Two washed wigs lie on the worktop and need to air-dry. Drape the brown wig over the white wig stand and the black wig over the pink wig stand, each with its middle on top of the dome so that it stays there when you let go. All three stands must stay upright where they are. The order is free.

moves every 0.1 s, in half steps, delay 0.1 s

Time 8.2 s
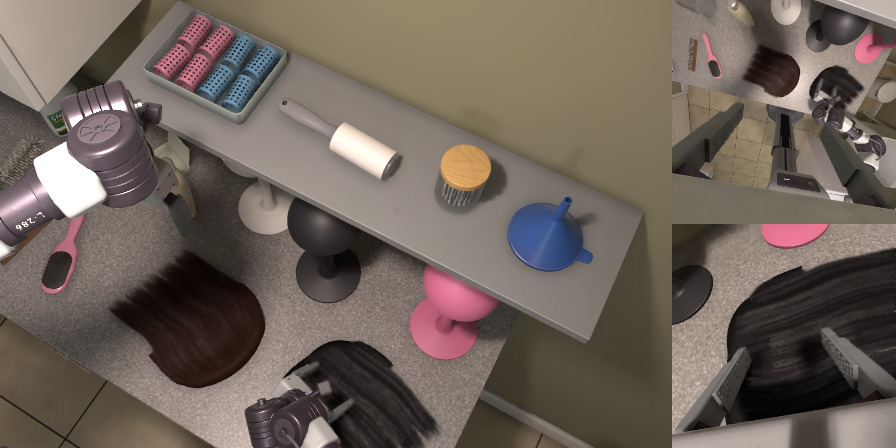C564 R493860334549574547568500427095e513796261 L430717364500600500587500450104e389658318

R502508500500500500490
R502508500500500500490
R502508502500498500490
R502510502498500502490
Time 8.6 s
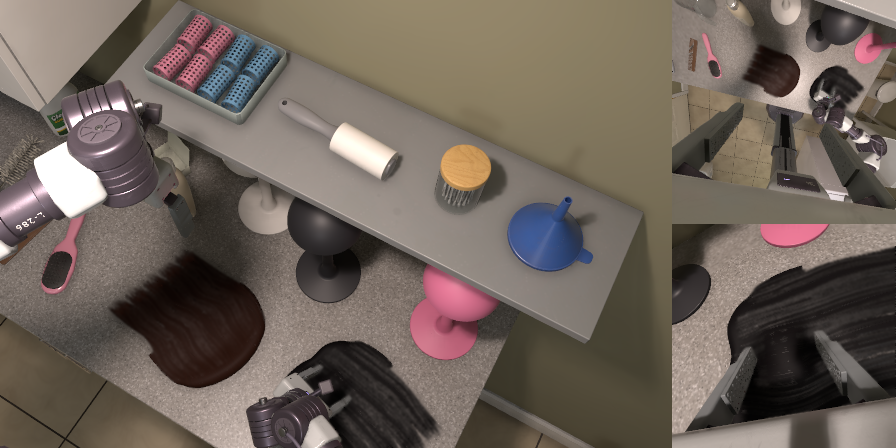C564 R493861334549573546568500427075e513795262 L430717364500600500587500450104e389658318

R502510500498500502490
R500510500498500502490
R500508500500498502490
R500508500500500502490
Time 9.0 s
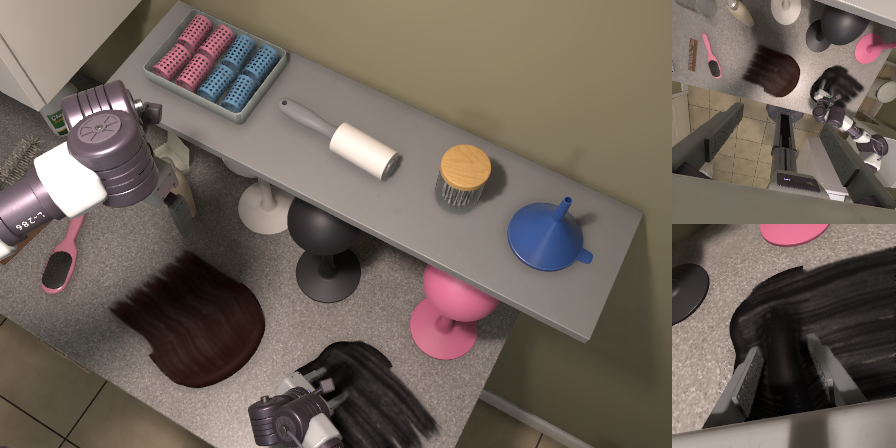C564 R494862335549574546568500427055e514794263 L430717364500600500587500450104e389658318

R502510500500500502490
R500508500498500500490
R498506498498498500490
R496506497500500502490
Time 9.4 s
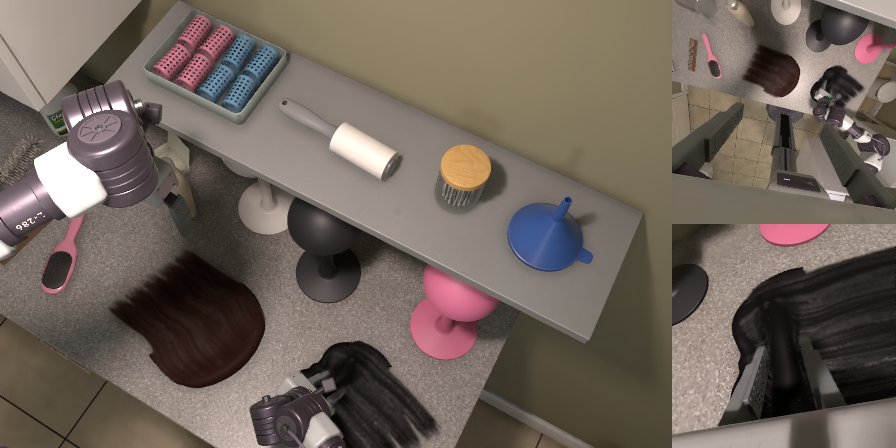C564 R495863336549574546568500427037e514793264 L430717364500600500587500450104e389658318

R498506498500500502490
R499506496500500502490
R499504496498498500490
R499504496498500500490
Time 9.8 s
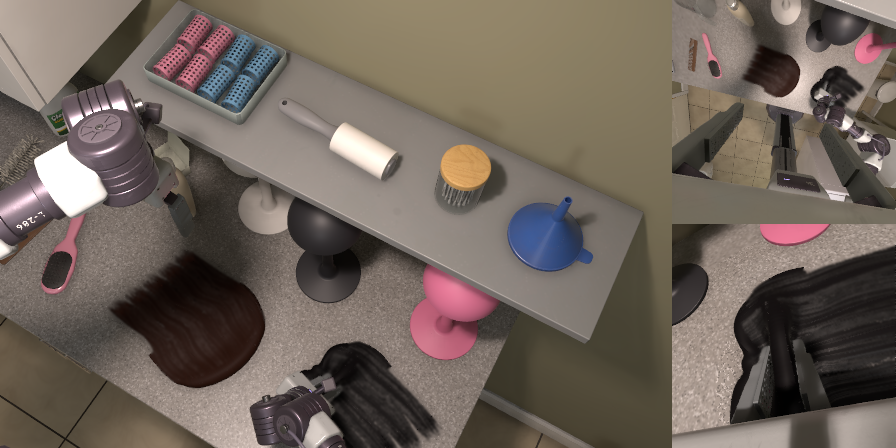C564 R494863336549574546568500427023e514793264 L430717364500600500587500450104e389658318

R498504498498500500490
R499504496500500500490
R499504496500500500490
R499504496500500502490
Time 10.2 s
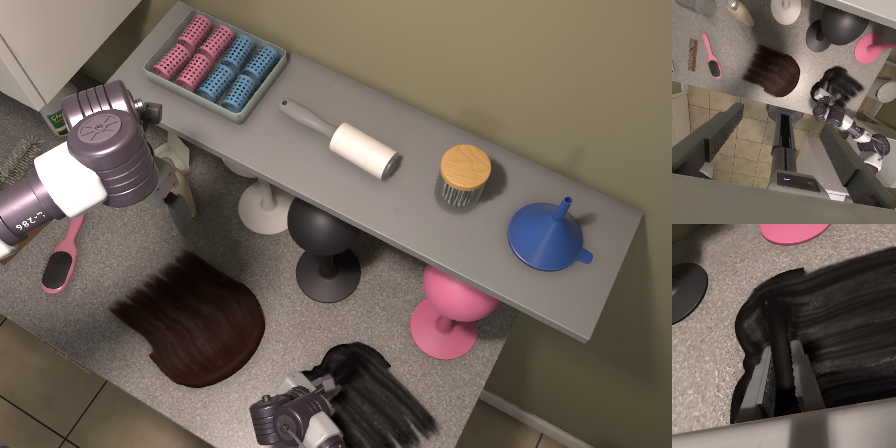C564 R494863336549574546568500427019e514793264 L430717364500600500587500450104e389658318

R498502498498500502500
hold
hold
hold
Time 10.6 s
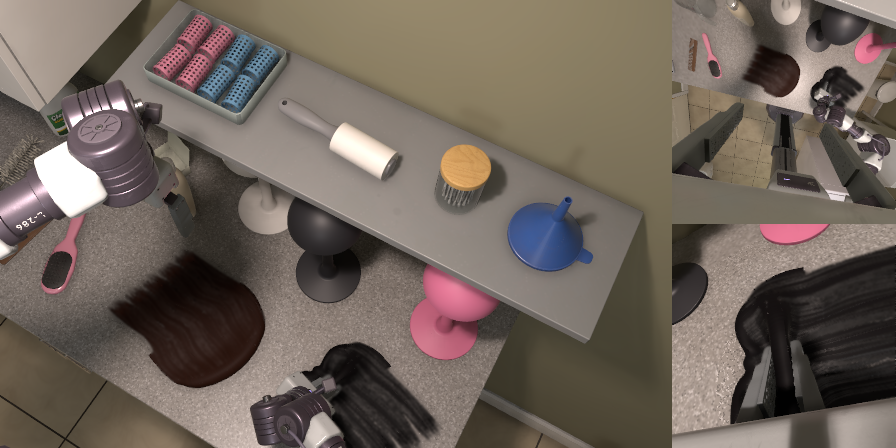C564 R494863336549574546569500427019e514793264 L430717364500600500587500450104e389658318

R501476494
R504448488
R511424483
R518412476
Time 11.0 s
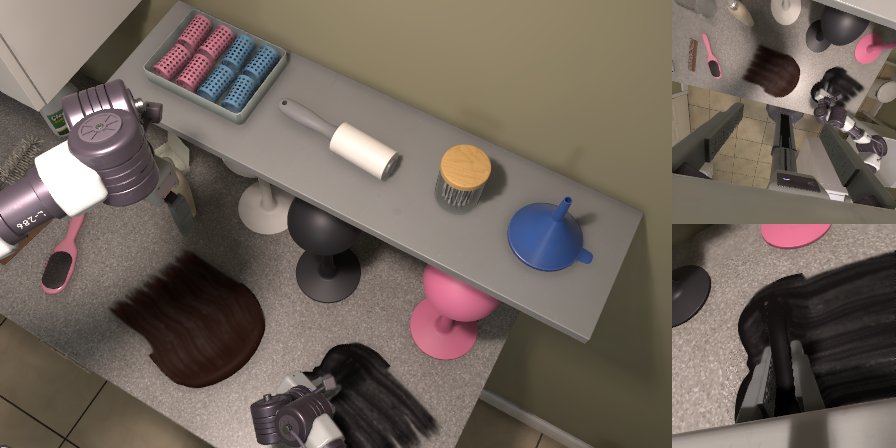C564 R495859335548575546569500427018e513797259 L430718364500600500587500450104e389658318

R530402466502500498500
R537394457e417572412
R544386452e402564428
R546386451501502496500e391554457
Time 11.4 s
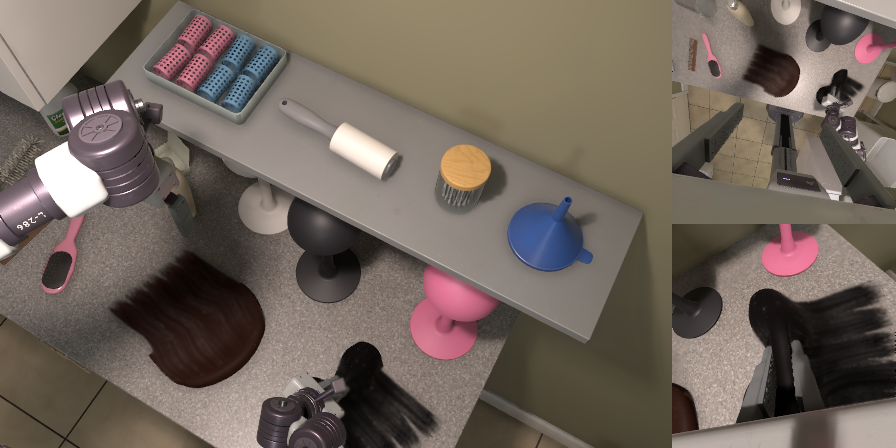C564 R499843330547575546569501428018e500812241 L431717364500600500587500450104e389658318

R546392451e397540486
R542408454e418524503
R532456463e462510494
R520510475e510498473
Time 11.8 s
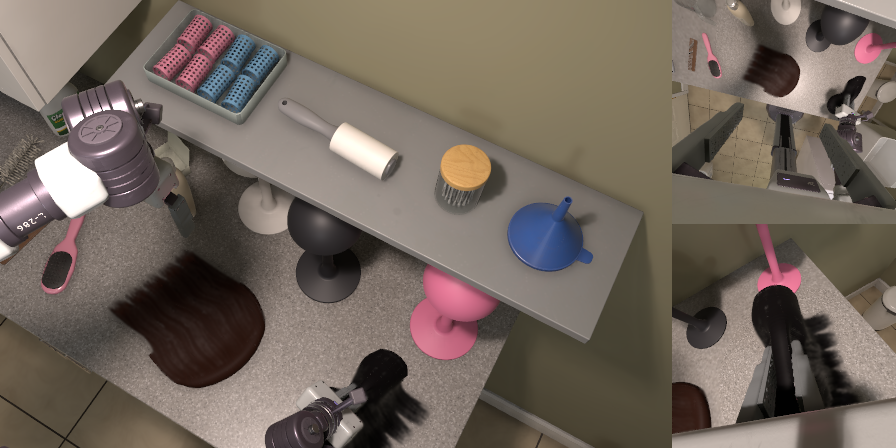C564 R507823322547575547569501428018e479821235 L430717364500600500587500450104e389658318

R515550484
R510568489
R505574493
R501574496
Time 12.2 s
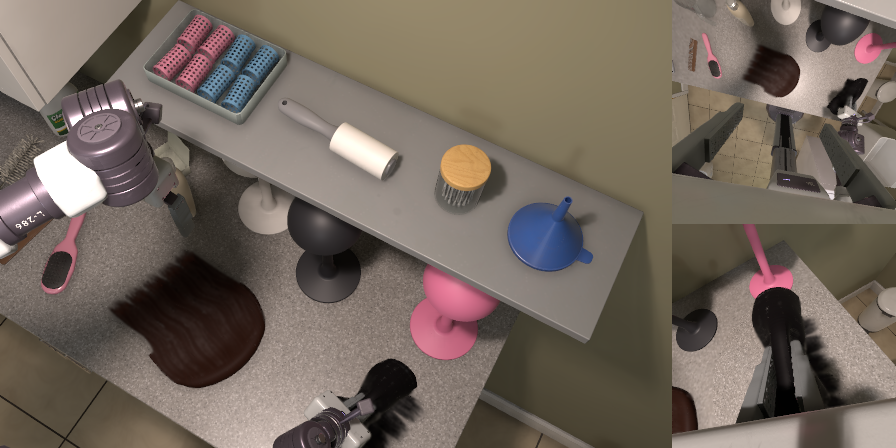C564 R511829318549574546569500427018e486819228 L430717364500600500587500450104e389658318

R494572501
R489568506
R482562513
R477556521
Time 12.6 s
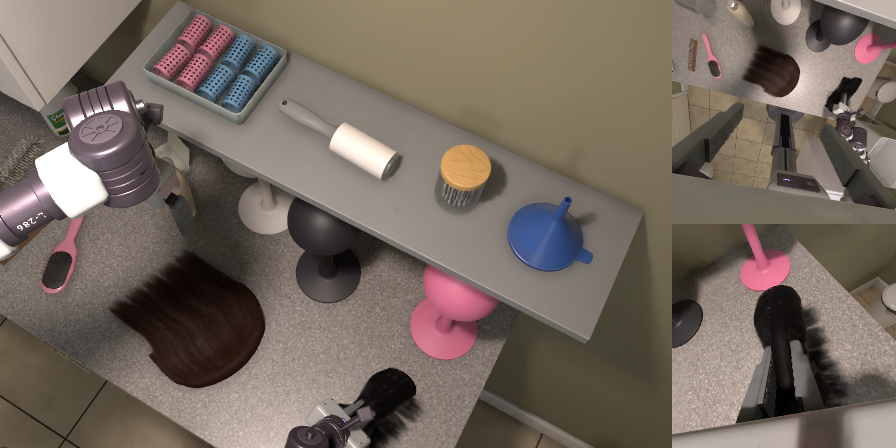C564 R510843318549574546569500427018e509807229 L431717364500600500587500450104e389658318

R472552524
R472552524
R474548522
R479542519500500502510
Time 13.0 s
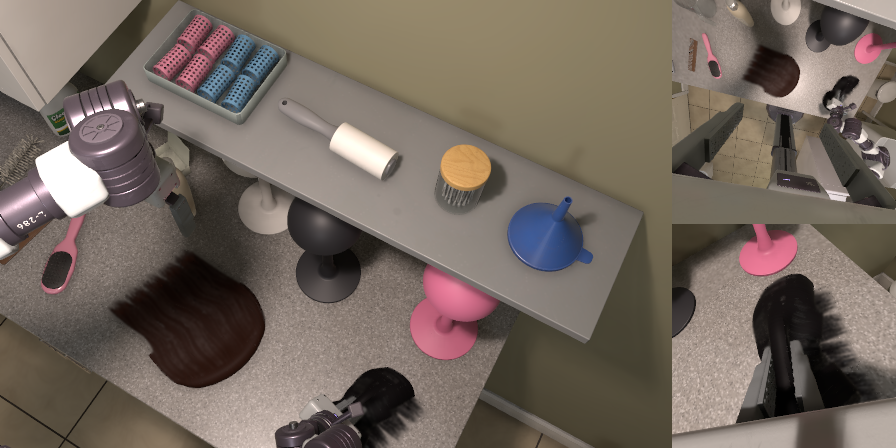C564 R507852322549574546569500427018e521795244 L431717364500600500587500450104e389658318

R482524511
R489504502498500502516
R490492496
R493490495500498500520
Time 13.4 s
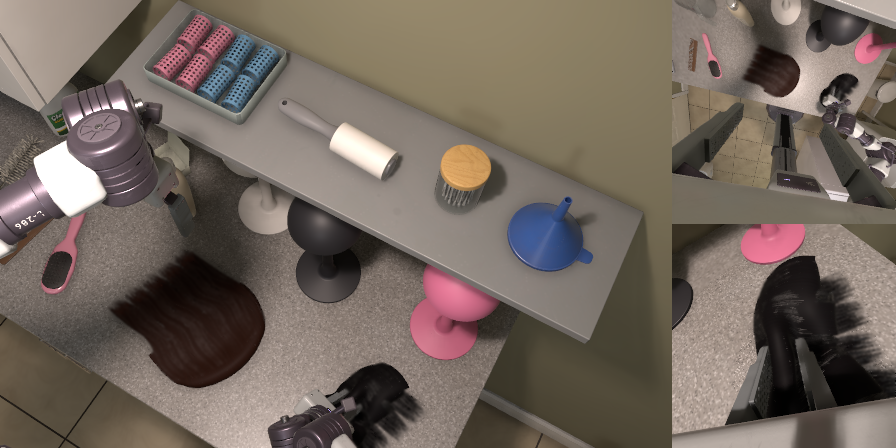C564 R504858326549574546568500427033e522791252 L430717364500600500587500450104e389658318

R493488495
R494488497500500500529
R492488497
R492486497500500500529
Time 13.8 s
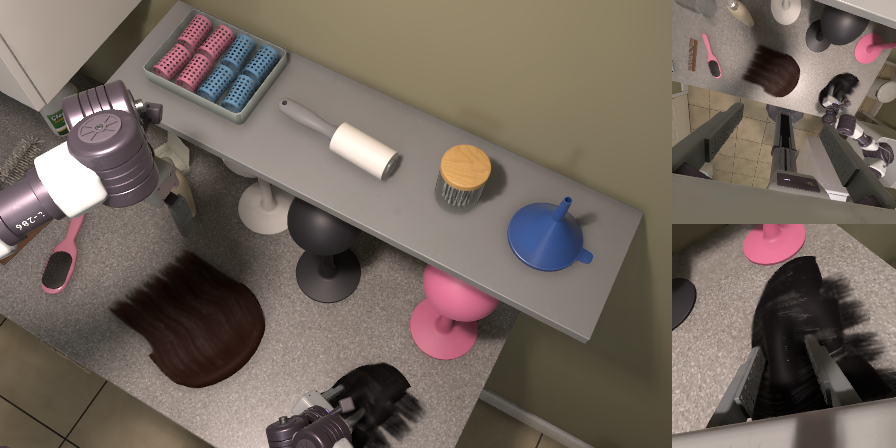C564 R503856325549574546569500427053e520794249 L431717364500600500587500450104e389658318

R492484497
R494484497502500500529
R494486497e481522489
R494486497500500500500e481520489
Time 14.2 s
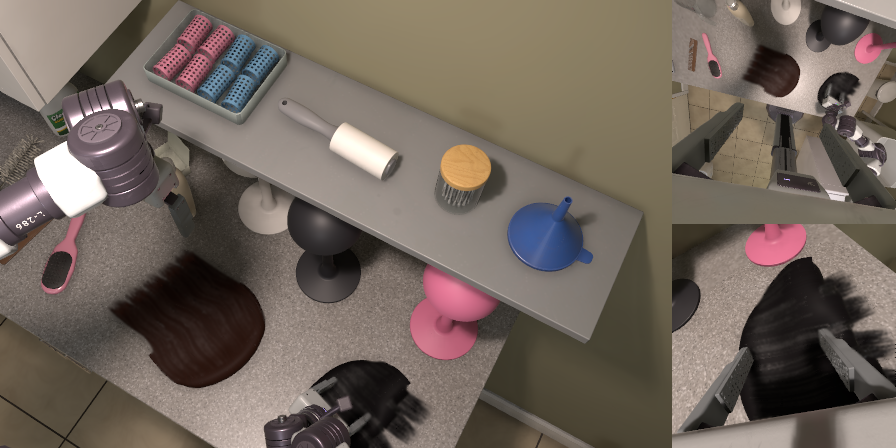C564 R502854325549574546569500427089e517798246 L430717364500600500587500450104e389658318

Re485514494
hold
R498496498
hold
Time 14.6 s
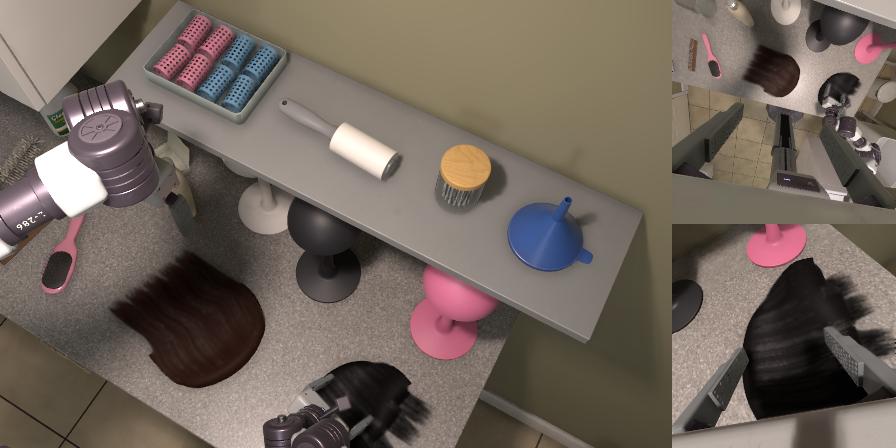C564 R501853325549574546569500427104e514801244 L431717364500600500587500450104e389658318

hold
R498512500
R495524503
R495532505
R493534505500500500487
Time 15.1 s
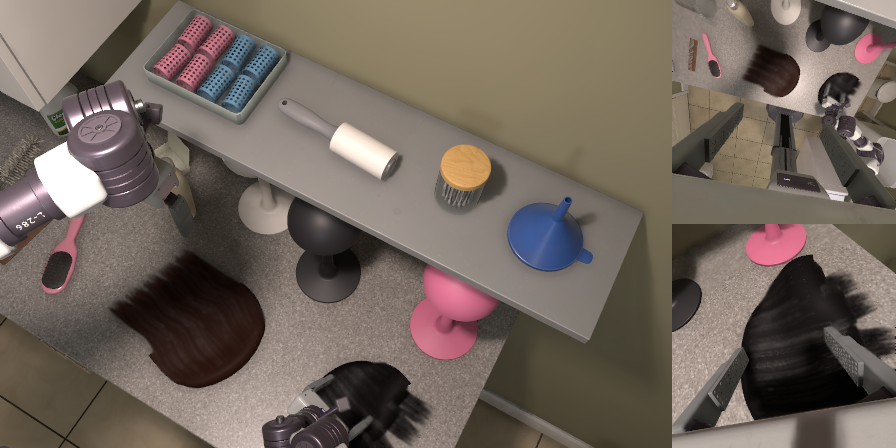C564 R501854325549574546569500427104e517799247 L431717364500600500587500450104e389658318

R496528501
R498522502500500502490
R500516500499500504490
R500512500499500504490
